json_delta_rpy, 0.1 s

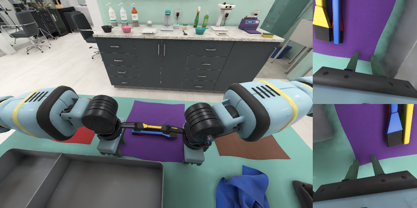R 364 -107 835, 1 0 -100, 99 -10 1, 37. L 390 138 835, 0 0 -100, -99 11 0, 36. Base. Head 0 46. Camera 211 0 1262, 70 0 -72, 0 -100 0

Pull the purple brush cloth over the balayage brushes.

{"right": {"position": {"x": 0.0, "y": 0.0, "z": -1.1}}, "left": {"position": {"x": 0.0, "y": 0.0, "z": -1.1}}}
